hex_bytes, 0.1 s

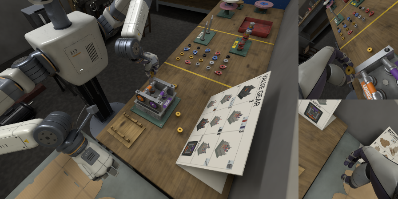R -170 520 112, 0 100 0, 83 0 -56, 24, tips 15 27 124, 23 66 126, 7 67 125, -9 40 66, -21 39 59. L -19 490 525, 1 100 0, -60 0 -80, 18, tips 14 -30 125, 24 -62 126, 6 -63 125, -11 -42 56, -22 -41 51. Camera 657, -5 80 60, 100 6 0

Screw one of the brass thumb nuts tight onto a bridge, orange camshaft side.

800800800800800800BEF8008008008008008008008008008008008008008008008008008007FD8049ABF7F800800800800800800800800800800800800800800800
